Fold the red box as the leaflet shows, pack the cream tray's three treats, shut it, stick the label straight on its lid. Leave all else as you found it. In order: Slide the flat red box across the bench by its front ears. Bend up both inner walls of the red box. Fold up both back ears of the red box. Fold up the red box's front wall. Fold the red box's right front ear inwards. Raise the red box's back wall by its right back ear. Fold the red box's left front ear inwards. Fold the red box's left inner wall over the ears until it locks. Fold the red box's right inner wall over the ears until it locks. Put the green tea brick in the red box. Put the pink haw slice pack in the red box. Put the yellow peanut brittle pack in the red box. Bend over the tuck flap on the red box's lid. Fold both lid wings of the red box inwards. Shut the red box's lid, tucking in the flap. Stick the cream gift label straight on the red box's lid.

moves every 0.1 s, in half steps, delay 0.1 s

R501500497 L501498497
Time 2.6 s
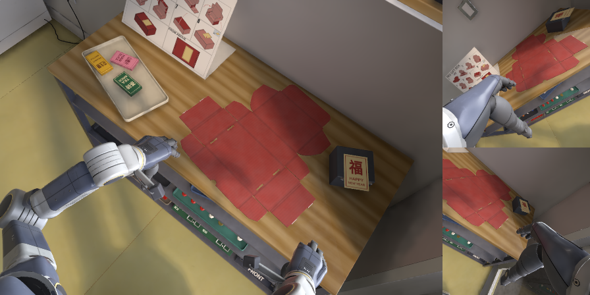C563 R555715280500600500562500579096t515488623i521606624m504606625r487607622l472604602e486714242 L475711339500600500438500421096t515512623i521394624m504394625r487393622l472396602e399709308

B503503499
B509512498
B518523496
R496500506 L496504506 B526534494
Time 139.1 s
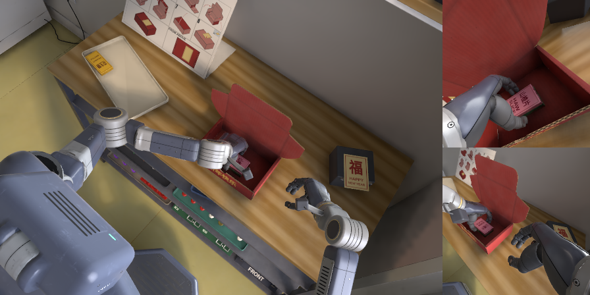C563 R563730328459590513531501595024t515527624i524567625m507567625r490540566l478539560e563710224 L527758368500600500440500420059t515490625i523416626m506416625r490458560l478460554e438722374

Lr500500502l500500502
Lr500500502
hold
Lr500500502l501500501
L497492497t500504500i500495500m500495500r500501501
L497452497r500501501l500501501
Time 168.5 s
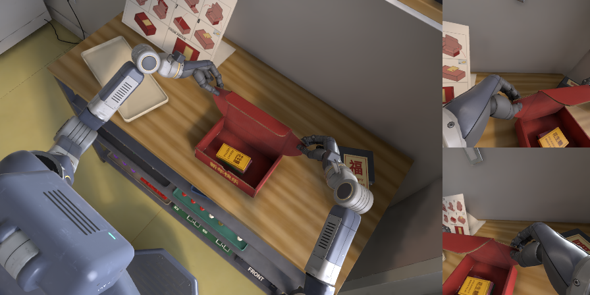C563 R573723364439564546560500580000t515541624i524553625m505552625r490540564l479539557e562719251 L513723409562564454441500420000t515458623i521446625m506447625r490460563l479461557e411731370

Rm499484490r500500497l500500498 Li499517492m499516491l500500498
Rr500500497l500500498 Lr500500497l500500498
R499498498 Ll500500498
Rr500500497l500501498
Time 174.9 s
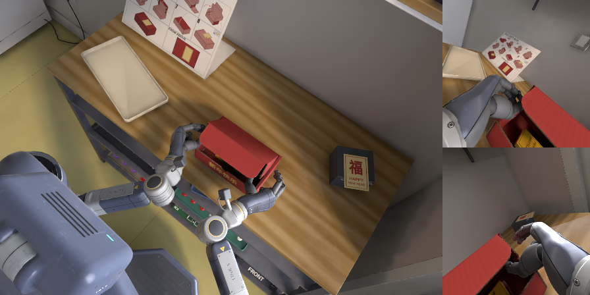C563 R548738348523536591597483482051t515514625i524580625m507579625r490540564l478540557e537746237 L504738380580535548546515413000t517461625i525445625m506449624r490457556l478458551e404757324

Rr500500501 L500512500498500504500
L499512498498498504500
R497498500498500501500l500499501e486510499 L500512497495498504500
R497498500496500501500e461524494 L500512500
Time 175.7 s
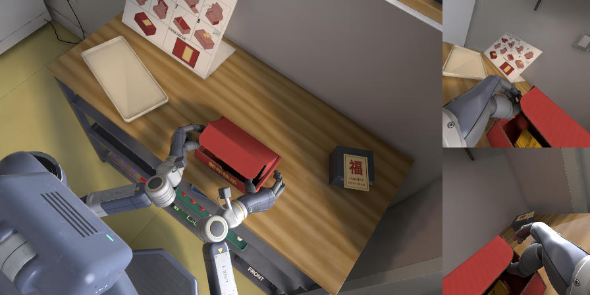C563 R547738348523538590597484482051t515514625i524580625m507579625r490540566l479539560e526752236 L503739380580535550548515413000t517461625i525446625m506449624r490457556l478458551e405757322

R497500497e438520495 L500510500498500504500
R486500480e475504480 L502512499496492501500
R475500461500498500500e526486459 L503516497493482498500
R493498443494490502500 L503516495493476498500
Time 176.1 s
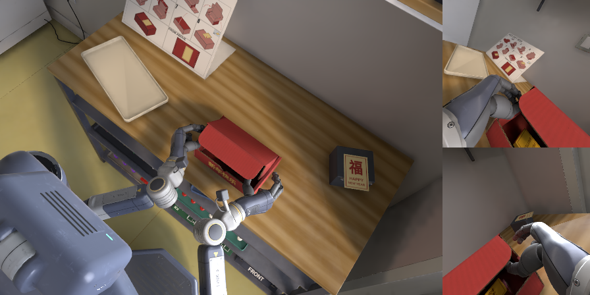C563 R545738345523537590597483483051t515514625i524580625m507579625r490540566l479539560e515755234 L503739381578534553552513416000t516461625i525446625m506449624r490457556l478458551e407758319

R519492436484482506500 L503512495493474498500
R533480443474470504500 L503510497493482498500
R533464459470460499500
R513448478471454494500e605390447
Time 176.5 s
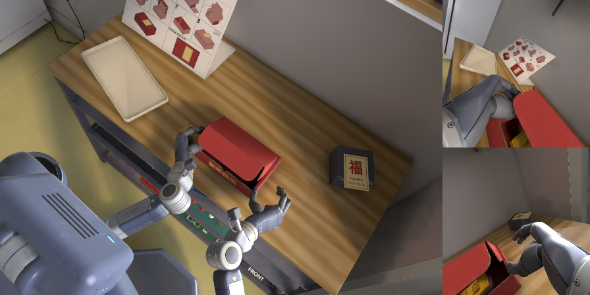C563 R549736332506550586599484502051t515514625i524580625m507579625r490540566l479539560e532744218 L504740380570533563565507424000t515460624i525446625m506448625r490457556l478458551e421757297

R490440495474452488500e608374473 L498508501498500504500
R478438505474452485500e602360489
R475440508474452485500e585346498
R472446516476452484500e566344509
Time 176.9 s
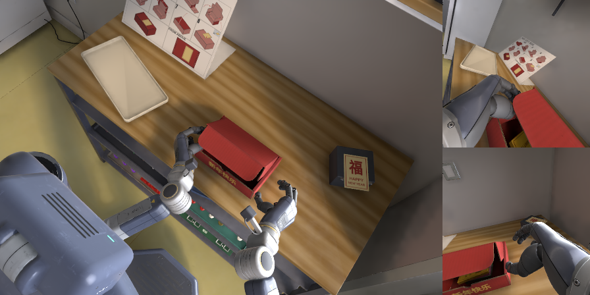C563 R547724331483567572589479540051t515514625i524580625m507579625r490540566l479539560e554718211 L504740380570533564565508425000t515460624i525446625m506448625r490457556l478458551e422757296

R465454527476454481500e551352532 Lt499479491i496510497
R452466549479458476500e546382569
R439478571482460470500e539408606
R433488584484458466500e529424626
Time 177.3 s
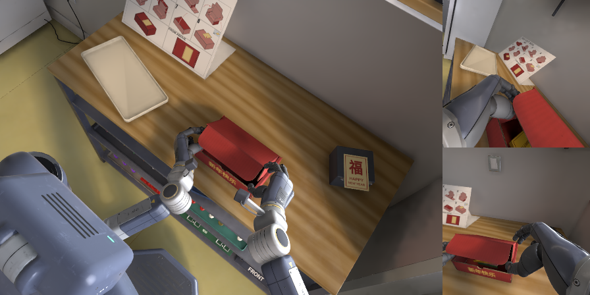C563 R538715338475581552567476570051t515514625i524580625m507579625r490540566l479539560e567687219 L504739380570533564565508425000t515460624i524447625m506448625r490457556l478458551e422757296

R431494588486458465500e513432631
R430496587486460465500e496434633
R431496583485462468500e480440628
R455496555490476479500e483464581
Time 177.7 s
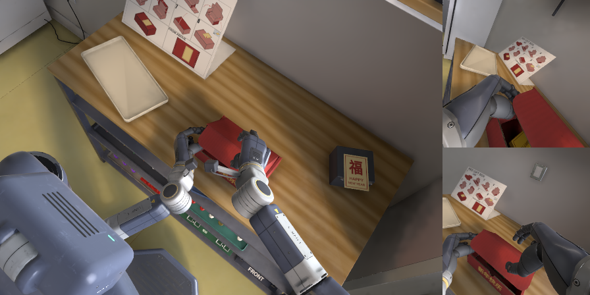C563 R524715357484592535534472590051t515514625i524580625m507579625r490540566l479539560e570670248 L504740380570533564565508425000t515460624i523447625m506448625r490457556l478458551e422757296

R483498520498492491500 Lt500478491i498510496m500505498
hold
R500500494501500502500
hold
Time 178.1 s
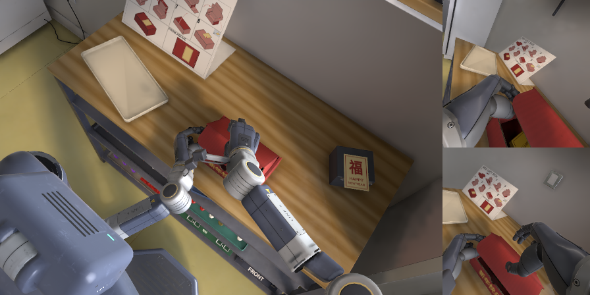C563 R520714362488594532526472593051t515514625i524580625m507579625r490540566l479539560e568666258 L504740380570533564565508425000t515460624i524447625m506447625r490457556l478458551e422757296

R497502500
R496516501500502500500
R494532500500504500500
R494540500500504500500
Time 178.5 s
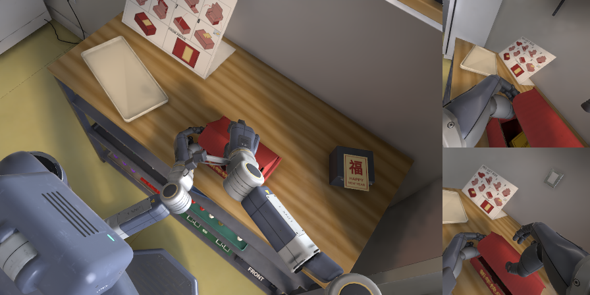C563 R520717362487594532526472592051t515514625i524580625m507579625r490540566l479539560e568667258 L504740380570533564565508425000t515460624i524447625m506448625r490457556l478458551e422757296

R497542500500504500500e502528511
R494542500500504500500e502526511
R494538500500504500500
R497524500
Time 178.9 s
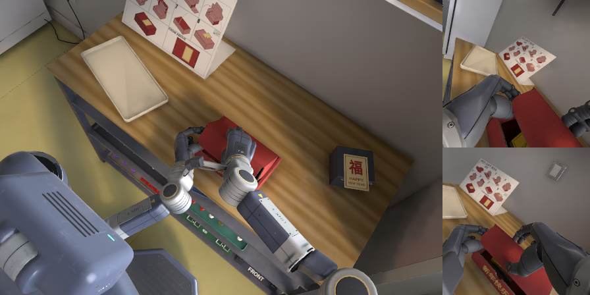C563 R519726362488594532529472592051t515514625i524580625m507579625r490540566l479539560e568674261 L504740380569534564565508425000t515460624i524447625m506447625r490457556l478458551e422757296

R499516498499502498500
Lt501478490
Rt500501500i499499501
R500510500m499500500 L500500497t501482493i498508497m499504498
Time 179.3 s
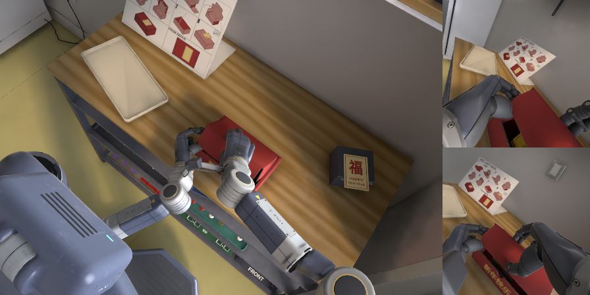C563 R519727362489594533530472591052t516513625i524580625m507580625r490540566l479539560e569676262 L504741381570533564565508424000t515460624i524446625m506447625r490457556l478458551e421757297

Lt500493498i499503499m500502499
Lt500501500i500499500m500499500
Lt500502500i500498500m500498500
Rt500502500 Lt500503500i500497500m500497500
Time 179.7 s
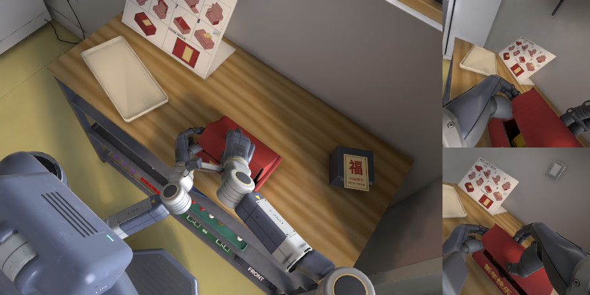C563 R519727362489594533530472591052t515513624i523580626m506580625r490540566l479539560e569676262 L504741380570533563565509424001t515461625i524445626m506446626r490457556l478458551e421757297

Lt500504500i500496500m500496500
Rt500502500i500498500m501500500 Lt501511500i500490500m500489500r500501502l500501503
Lt502512500i500492500r500502506
Rt501502500 Lt502512499r500502504l501502506
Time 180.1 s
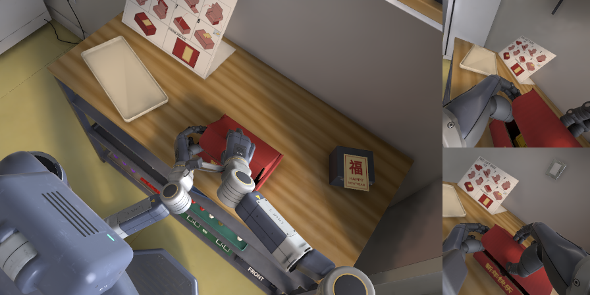C563 R520727362489594533530472591052t514514624i523581626m506581625r490540566l479539560e569676262 L504741380570534563564508424014t513467625i524438626m506439625r490457557l478459553e421757297

Rm500499500 Lt503508499i499498500m500498500r500502506
Rt501502500i501497500 Lr500501505l500500503
Rt501502500m500498500 Lt503503500l500500502
L496498495l500500502
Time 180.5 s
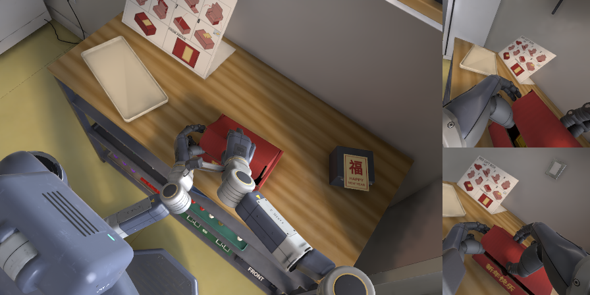C563 R520728362489594532531472591052t514514624i523580626m506581626r490540566l479539560e569676262 L504741380570534563564508424026t514476623i523434626m506434625r490460564l478460558e421757297

Rt502502500 L483494483t503501501r500500501
L467490471t503500501r500500501
Rm500498499 L462484477498504501500t503498501e435508624
L467486492498512504500e437492663
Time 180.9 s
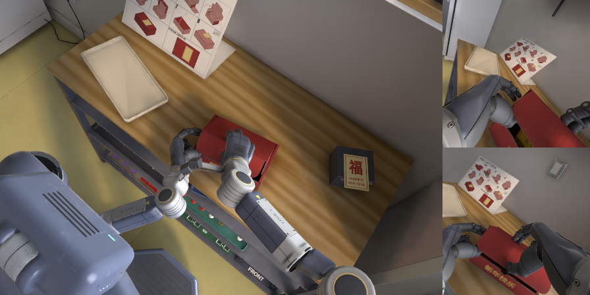C563 R519728362489594532530472591051t515514624i524579626m507580626r490540566l479539560e569676262 L500740376570534563564508424027t516476624i523434626m506434625r490460566l478461559e415758304

Ri499498499m499498499 L470492502495516507500t502497501e444476638
Rt501503500 L468494509495520510500t501497500e437464604
L463492518496534514500t499497500e406442599
Rt500502499i499500500 L459492530496546520500t498498500
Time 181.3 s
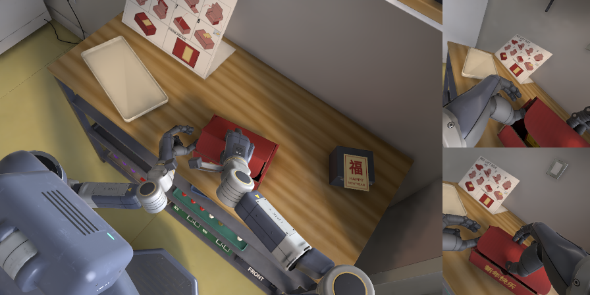C563 R519728362489594532530472591048t516515624i524578625m506579625r490540566l479539560e569676262 L494738377577539551552510415024t517473625i523434626m506434625r490460566l478461559e401754334

L466492534495548522500t498499500
Rt499499500i500501501m500500501 L480490538494546524500
Rt499497501 L501488541491546526500e443394575
L519486544489544528500e472376593
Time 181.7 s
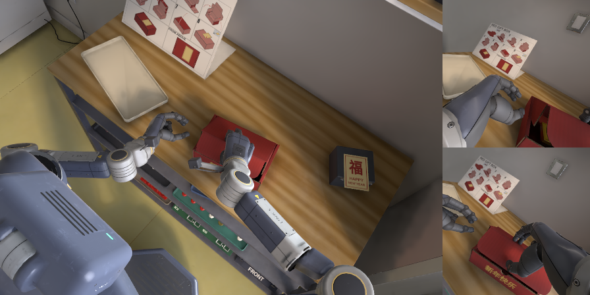C563 R519728362489594532530472591047t516516624i523578625m506579625r490540566l479539560e569676262 L488737384582554521517513402022t515472625i523434626m506434625r490460566l478461559e377734351

Ri500501500m501500500 L530486548489542530500
L533486548489542530500
Ri500501500 L533486545489540528500
L530484541491534523500e537352552
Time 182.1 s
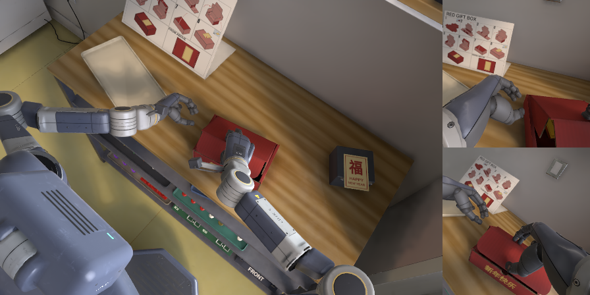C563 R519728362489594532530472591050t515514625i524579626m507579625r490540566l479539560e569676262 L494735394569572491482505402022t515472625i523434626m506434625r490460566l478461559e375705371

Rm500501501 L517488523495520512500e525408526
L502494506
hold
Rm500501500
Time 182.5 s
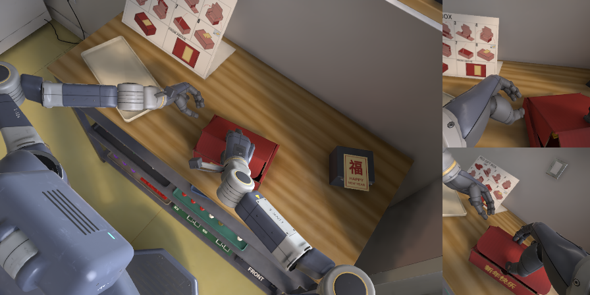C563 R519728362489594532530472591051t515514625i524580626m507579626r490540566l479539560e569676262 L497733398561576480470500405022t515472625i523434626m506434625r490460566l478461559e379684378

hold
L502500499
hold
L500500497
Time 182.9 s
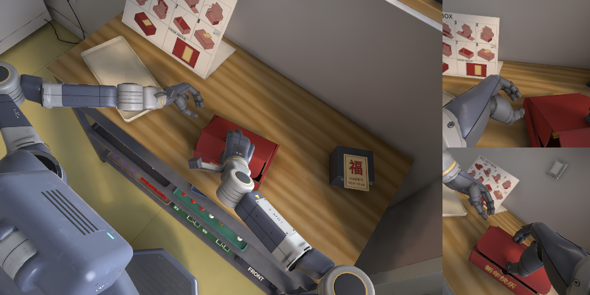C563 R519728362489594532530472591051t515514625i524580626m507580625r490540566l479539560e569676262 L497733398562576480470500405022t515472625i523434626m506434625r490460566l478461559e379685378

Rm499501500
Rt499501499 L500500497
L500500497
Rt499500499i500501500m500501500 Lt500498500i500502500m500501500
Rt500499500m500502500 L507500515502510506500t500494500i500506500m500505500
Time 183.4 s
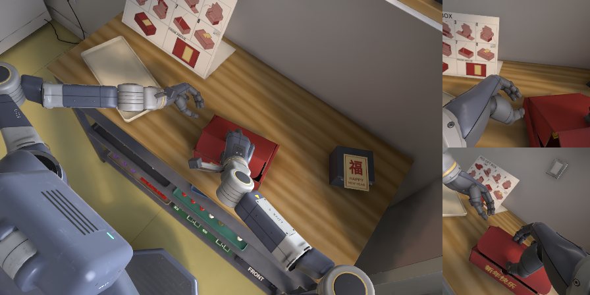C563 R519728362489594532530472591051t515514624i524580626m506580625r490540566l479539560e569676262 L497733398562576480470500405022t515472625i523434626m506434625r490460566l478461559e380685378

Rt500498500i500501500 L521500540506524513500m500505500
L534498555509532516500t500494500i500506500m500505500
Rm501500500 L546500547510538515500t500494500i500506500m500505500
L556506531512544514500t500494500i500506500m500505500
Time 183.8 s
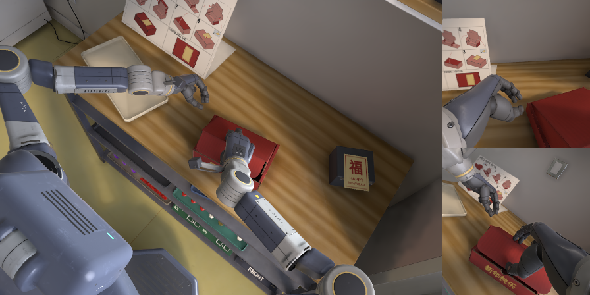C563 R519728362489594532530472591054t515513624i524581626m506582625r490540566l479539560e569676262 L502734407550583474453500412010t515466625i523441626m506440625r490460566l478461559e387674381

Rt500499501 L560514512513548512500t500494500i500506500m500506500
L561518495513548510500t500494500i500506500m500506500
L565520486513548510500m500506500
L567522482513550510500t501490497i499506498m500504498r500500499
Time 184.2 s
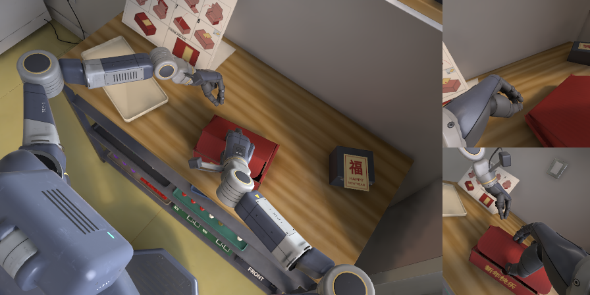C563 R519728362489594532530472591055t515512625i524581626m507582625r490540566l479539560e569676262 L515738409531589467425502434000t515459625i524447626m506447626r490460566l478461559e402682386

L568522481513550510500t501484494i498509496m499506496r500500497l501500498
Rt500501500 L570524480514546507500t501486495i498507497e602526496
L567530474511538506500t501487495i498507497m499506497r500500497l501499497e599520489
L566536467510528505500t501494498i499503499m500502499r500500497l501500497e588520483
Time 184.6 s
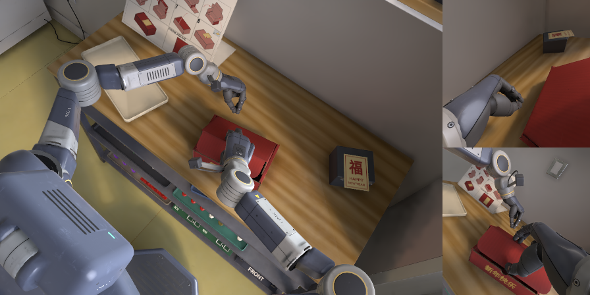C563 R519728362489594532530472591055t515512625i524581626m507582625r490540566l479539560e569676262 L530743405513593467407501464000t515456624i524449625m506449624r490460563l479461558e422691387

Rt500501499 L564544458505516503500t501497499i499502499m501501500r500500497e577524479
L559548452t500497499i500502499m500501500r500500497l500500498e561522479
Ri500501499 L535534454r500499498
R499500498500498500500 L510516462502498499500r499499499
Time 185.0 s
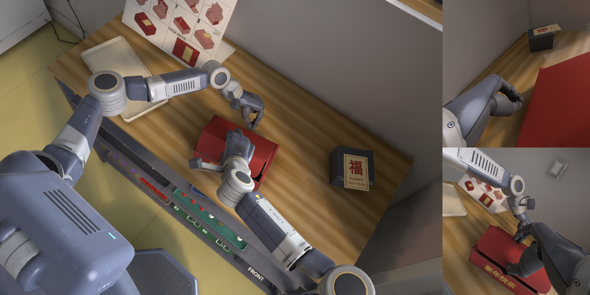C563 R519728362489594532530472591054t515513624i524581626m507582625r490540566l479539560e569676262 L543753396507594468403499474000t515456624i524448626m506448625r490460560l479460555e439695383

R498502504502484499500 L497504479m500502499r499499500
R498504510503472497500m499499500 L496500493
R499506511506472498500t500500501i500499501 Li499503499r500499501
R501508510509478495500t499500501
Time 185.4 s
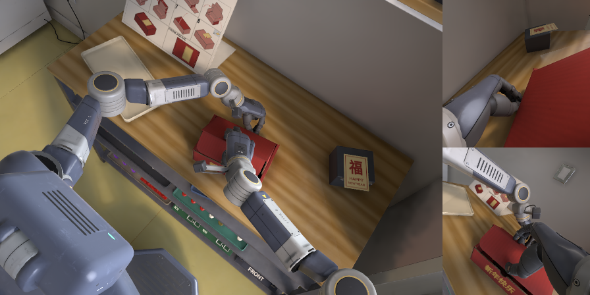C563 R519729363486594532517471594055t515512624i524582625m506581625r490540566l479539560e569675260 L544754392508595469404500474000t515456624i525449625m506448625r490459560l479460554e439696383

R502512509515488493500
R501514507519496492500
R502514509522500489500t499502500
R505512509524502488500e497584487
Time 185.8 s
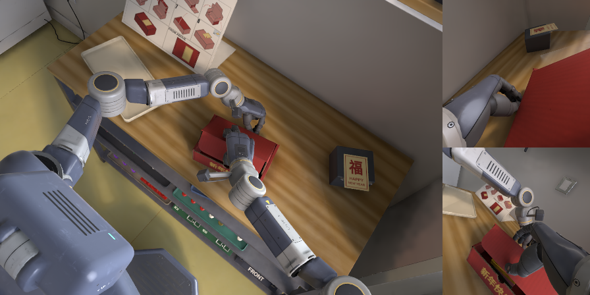C563 R520731366488590541507459591055t515511625i524581626m506581625r490540566l479539560e570683258 L544754392508595469404500474000t515456624i524449625m506448625r490458560l479460554e439696383

R505510509524502488500
R503508510521500490500t499502500
R502504506513500494500t499502499
Rr500500501
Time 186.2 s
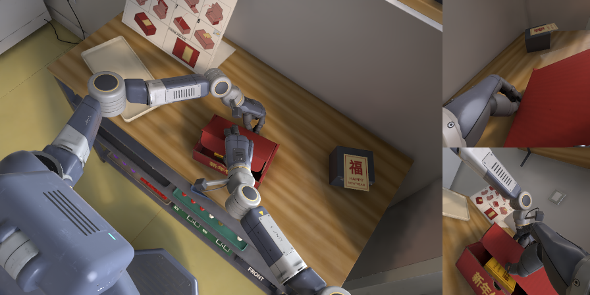C563 R521733368495584555504446584054t515512625i524581626m506581625r490540565l479539560e569699254 L544754392508595469404500474000t514456624i524449625m506448625r490458560l479460554e439696383

R501502502
hold
Rt498502500
hold
R500504500498502501500t499502500i500496500m500496500
R499520498490502506500t500506500i500497500m500498500
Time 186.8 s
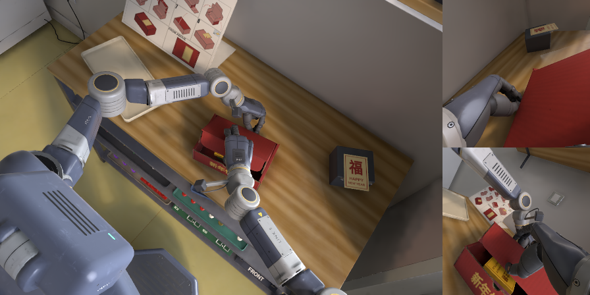C563 R521733368496583555504445583054t515512624i524581626m506581625r490540565l479539560e568702254 L544754392508595469404500474000t514456624i524449625m506448625r490458560l479460554e439696383

R499534496481500511500t500509500i500497500m500497500r500500499l500501498
R499538493478500511500t500510499i500497499m500497499r500501499l501501498 Lm500502499
R499536490479502510500r500501498l501500498 Lm500502499
R499524493487502506500i499497500l500500498 Lt501498498
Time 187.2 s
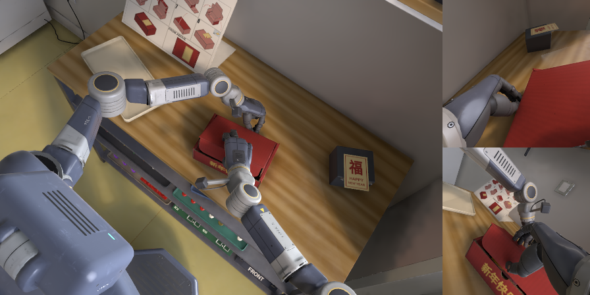C563 R520739366490589544507456590047t516515624i524577625m506578625r490541564l479540558e569696256 L544754393508595469404500473000t514456624i524449625m506448625r490458560l479460554e439696383

Rt499505500m500497500
Rt500505500m500498500 Lm500502499
Rr500500499l500501499 Lt501498499m500501499
R503506497496502501500t500504499m500499500
